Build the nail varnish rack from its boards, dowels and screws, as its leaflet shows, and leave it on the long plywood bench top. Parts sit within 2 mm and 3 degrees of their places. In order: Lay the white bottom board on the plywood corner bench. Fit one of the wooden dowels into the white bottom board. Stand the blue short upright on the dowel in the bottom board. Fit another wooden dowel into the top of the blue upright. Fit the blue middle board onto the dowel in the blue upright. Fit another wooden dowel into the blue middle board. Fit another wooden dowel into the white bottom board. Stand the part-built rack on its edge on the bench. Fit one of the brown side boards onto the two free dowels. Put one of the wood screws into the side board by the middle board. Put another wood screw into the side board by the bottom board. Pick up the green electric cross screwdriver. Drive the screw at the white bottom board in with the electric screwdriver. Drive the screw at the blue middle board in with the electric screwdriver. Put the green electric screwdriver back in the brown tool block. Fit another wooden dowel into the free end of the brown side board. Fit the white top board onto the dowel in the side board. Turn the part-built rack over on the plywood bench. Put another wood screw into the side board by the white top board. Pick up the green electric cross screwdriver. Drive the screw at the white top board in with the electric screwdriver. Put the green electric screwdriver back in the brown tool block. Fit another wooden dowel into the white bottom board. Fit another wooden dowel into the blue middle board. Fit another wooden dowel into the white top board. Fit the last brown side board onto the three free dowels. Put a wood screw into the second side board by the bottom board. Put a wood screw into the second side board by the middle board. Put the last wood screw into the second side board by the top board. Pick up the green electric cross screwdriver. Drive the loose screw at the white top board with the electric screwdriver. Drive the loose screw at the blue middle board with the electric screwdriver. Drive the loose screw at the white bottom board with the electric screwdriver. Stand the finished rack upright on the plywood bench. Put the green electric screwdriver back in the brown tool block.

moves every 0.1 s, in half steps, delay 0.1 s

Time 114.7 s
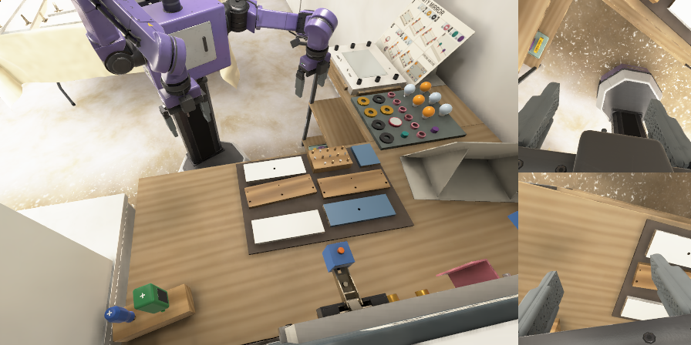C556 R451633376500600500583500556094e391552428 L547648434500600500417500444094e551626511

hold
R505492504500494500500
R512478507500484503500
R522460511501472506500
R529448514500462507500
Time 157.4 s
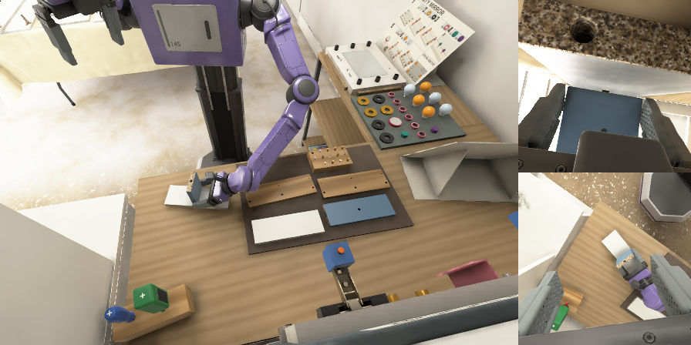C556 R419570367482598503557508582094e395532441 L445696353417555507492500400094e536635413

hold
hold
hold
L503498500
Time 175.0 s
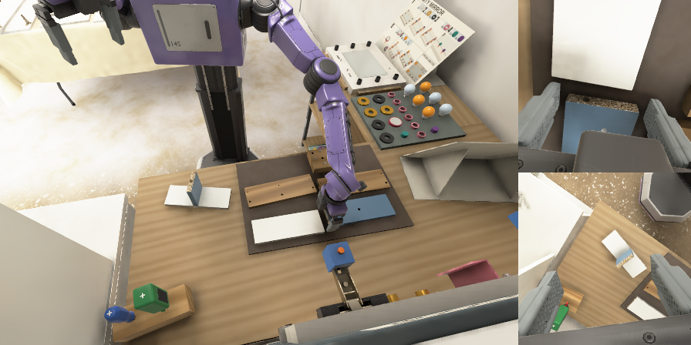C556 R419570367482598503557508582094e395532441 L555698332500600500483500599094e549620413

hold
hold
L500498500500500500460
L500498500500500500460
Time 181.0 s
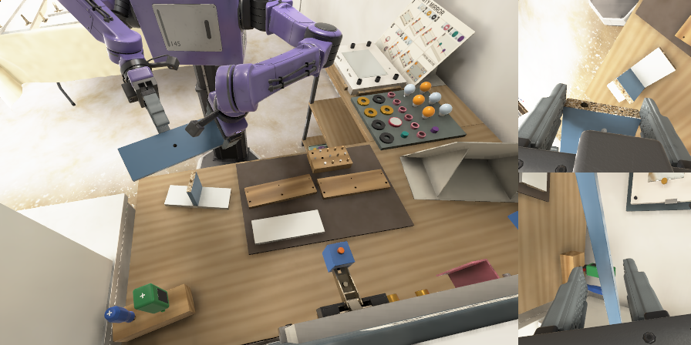C556 R444610350542550424532414461040e365537436 L475619358468586539543550424080e541590403

R534540438501500498500
R533540440
R528534449
R520522467
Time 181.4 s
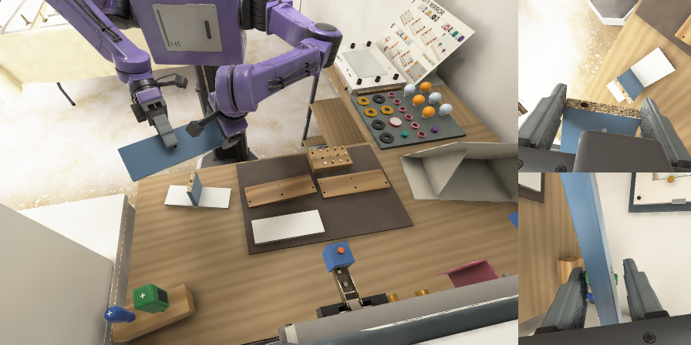C556 R450617339542550425532414460040e371543427 L475619358468586539543550425080e541590403

hold
hold
hold
hold
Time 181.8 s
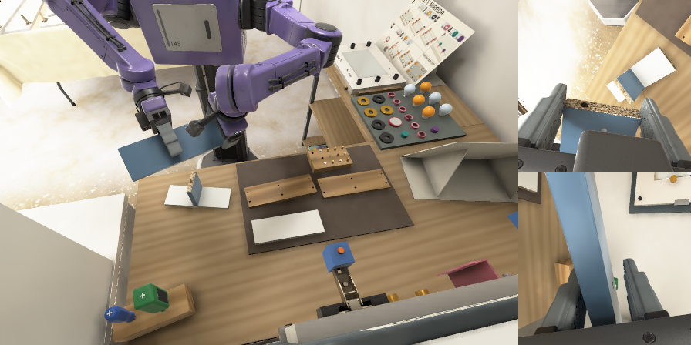C556 R452619336543550424532414461040e374546423 L475619358468586539543550425080e541590403

hold
R500500500500500500460
hold
hold
hold
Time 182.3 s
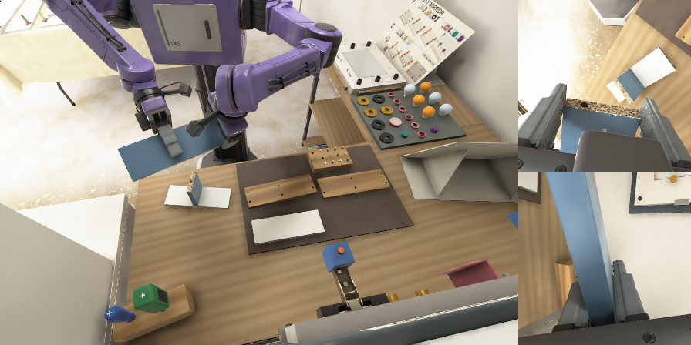C556 R452619336543550425532414461020e374546423 L475619358468586539543550425080e541590403

hold
hold
L500500500500500500514
hold
hold
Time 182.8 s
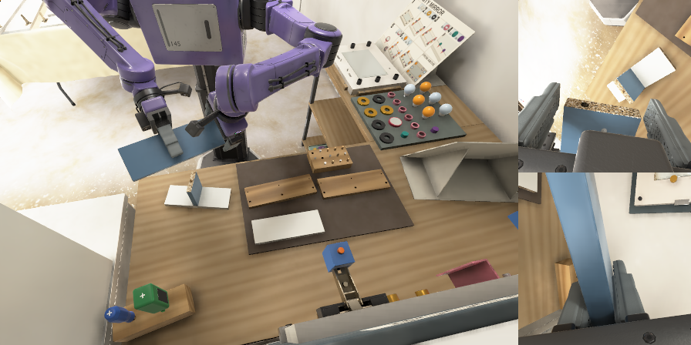C556 R452619336543550425532414461020e374546423 L475619358468586539543550425094e541590403

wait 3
L502488497
L511468488
L518448479
L524436471500496500500
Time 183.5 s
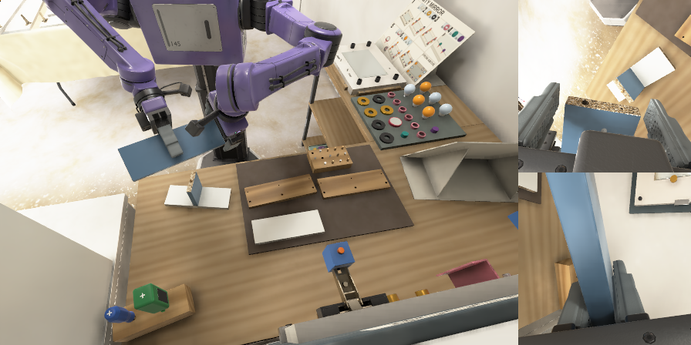C556 R452619336543550425532414461020e374546423 L475618357468586539543550425094e540588403

R496496505501500496500 L522444471501490498500
R490494513504502488500 L514462478502478494500
R486490519506504479500 L506484485503470492500e498504496
R482488524506504475500 L500500490503466490500
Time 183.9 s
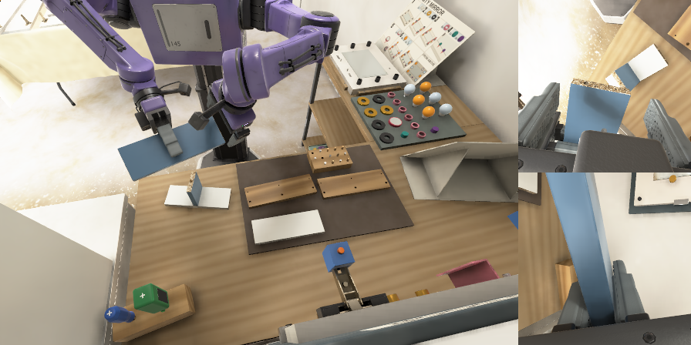C556 R452619337543550425530413460020e372546423 L479608353467586538547550427094e538582402

R480486527507504470500 L499508492503464490500
R477486530508506466500 L499514494504460488500
R472484537511508456500 L498518493504452488500
R469482544512508447500 L498526493506442485500
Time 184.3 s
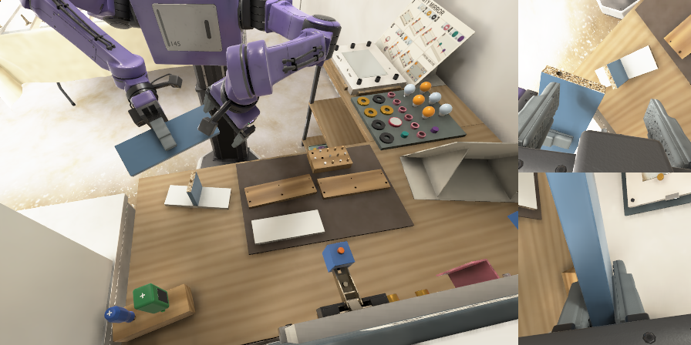C556 R448617341549545426514412455020e360551423 L479609351465588532564548440094e539585402

R467482548515510439500 L496530492506432482500
R467484548515510436500 L495536494507426480500
R473482542515512434500 L495544494507424480500
R481482538515512434500 L496552492507424478500
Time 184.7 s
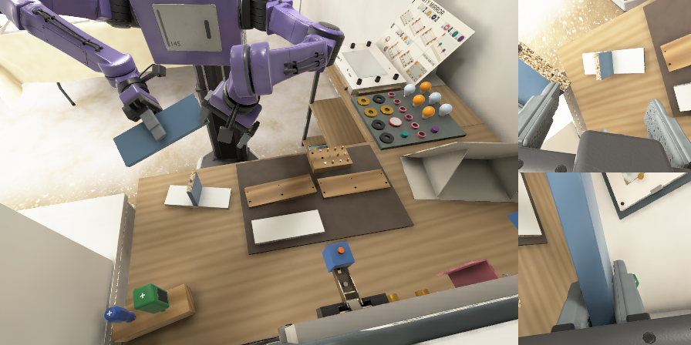C556 R443615348556536426486416448022e342564425 L478612350463590523585543470094e543590404

R487488528515512436500 L498558493508424476500
R490488520513512440500 L498562493506424475500
R497488518508510443500 L495566496508424473500e502542504
R498508513510510450500 L495550496506424475500e500532503
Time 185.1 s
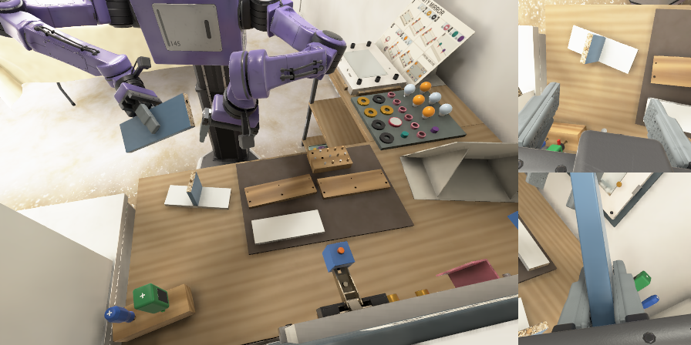C556 R440614354560524424456430443020e332579427 L478621348465593512593534512094e545596405

R502512511511508456500 L495548496507424478500
R504516508512510457500 L497552498507424480500
R509518504512510457500 L497554498507424480500
R510522503513514452500 L497556498507424480500
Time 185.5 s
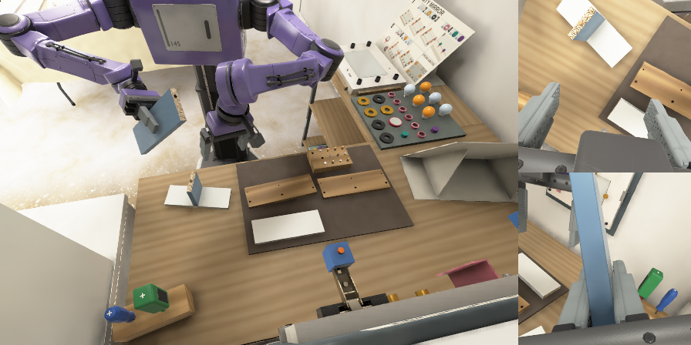C556 R440615356561512422436449442020e329593428 L477630348475597502582520553094e545602405

R514528498514514448500 L497558498508424479500
R516532495516518442500 L496558499508424479500
R519538492517518440500 L496558499507426480500
R522540491517518438500 L496556499507426480500
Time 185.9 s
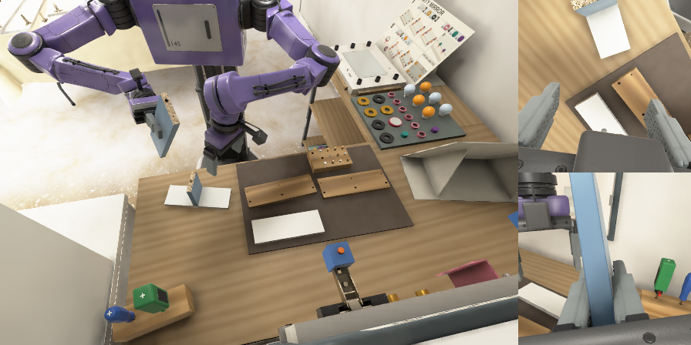C556 R442620355556502417420476445020e332605426 L476639347487599498553509584094e543605404

R524542488517520438500 L498548499506434482500
R522544487517520438500 L498536499505446486500
R524544485515520439500 L500522500503464490500
R521544486515520439500 L500512500
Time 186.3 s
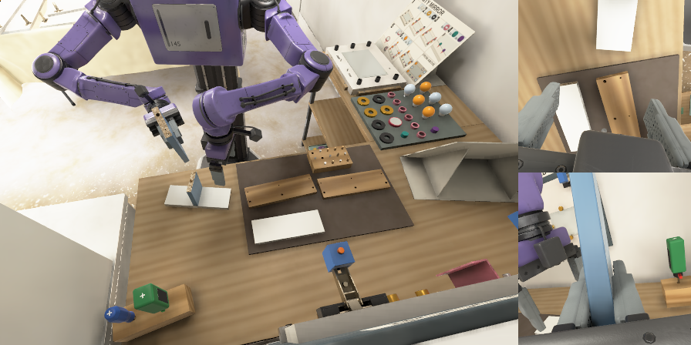C556 R445627353545493411412512454020e340620424 L476648347498600499517501599094e538608403

R521546486514520438500
R519546484515520436500e566572505 L500500500500498500500
R516548485515518436500e568568509
R515548486514518438500
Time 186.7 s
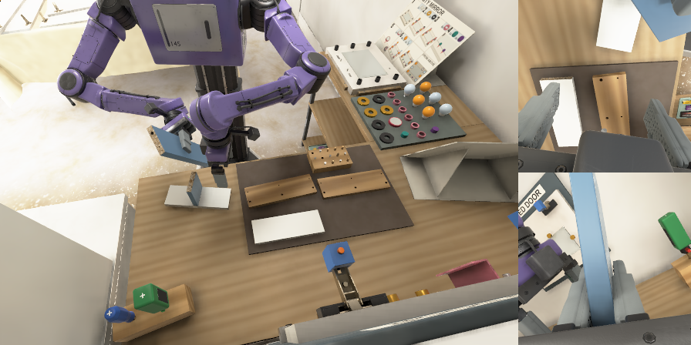C556 R449635350531487406418547467020e351632423 L476649347500600500508500600094e537609402

R512548487514518438500
R511546488514518438500
R507546490512518437500
R506548492512518437500
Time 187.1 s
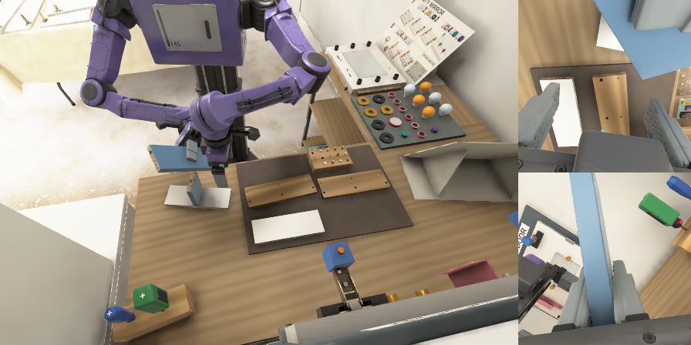C556 R451643348515487402439577480020e362642425 L476649347500600500508500600094e537609402

R502550494513518435500e554534518
R499552494513516435500e548532519 Le499508502
R497556498514514438500
R493560500512514444500
